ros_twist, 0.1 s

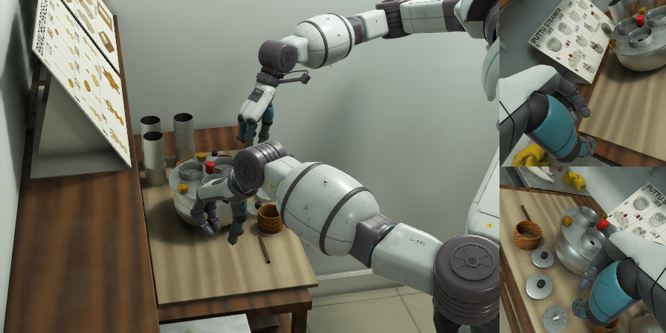R 640 -197 140, -2 1 -100, 58 82 -1, 7, tips 22 38 153, 24 77 154, 8 54 93. L 660 304 206, 0 0 -100, -87 49 0, 33, tips 22 -31 153, 34 -84 155, 9 -84 154. Base. Camera 452 1608 1174, 10 -85 -52, -99 -12 1

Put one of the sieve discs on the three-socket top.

right_twist: {linear: {x: -0.014, y: -0.024, z: -0.074}, angular: {x: 0.00, y: 0.00, z: 0.00}}
right_gripper: {position: 0.008}
right_thumb: {thumb_x: 0.000, thumb_y: 0.000, thumb_z: 0.000}
right_index: {index_x: 0.000, index_y: 0.000, index_z: 0.000}
right_middle: {middle_x: 0.000, middle_y: 0.000, middle_z: 0.000}
left_twist: {linear: {x: 0.000, y: 0.000, z: 0.000}, angular: {x: 0.00, y: 0.00, z: 0.00}}
left_gripper: {position: 0.033}
left_thumb: {thumb_x: 0.000, thumb_y: 0.000, thumb_z: 0.000}
left_index: {index_x: 0.000, index_y: 0.000, index_z: 0.000}
left_middle: {middle_x: 0.000, middle_y: 0.000, middle_z: 0.000}
cmd_vel: {linear: {x: 0.000, y: 0.000}, angular: {z: 0.00}}
